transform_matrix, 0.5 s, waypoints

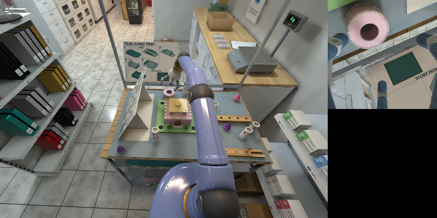R 777 134 145, 29 27 -92, 66 63 40, 111, tips 0 -63 147, 55 32 147, -55 32 147. Base. Camera 17 154 757, 64 2 -77, 3 -100 0
matrix: -0.689 0.662 0.294 0.777 0.725 0.632 0.274 0.134 -0.004 0.402 -0.916 0.145; gripper: 0.111; thumb: 0.000 -0.063 0.147; index: 0.055 0.032 0.147; middle: -0.055 0.032 0.147
base: 0.000 0.000 0.000

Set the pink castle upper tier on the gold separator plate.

matrix: -0.689 0.662 0.295 0.776 0.725 0.632 0.275 0.134 -0.005 0.403 -0.915 0.052; thumb: 0.000 -0.064 0.147; index: 0.055 0.032 0.146; middle: -0.056 0.032 0.147
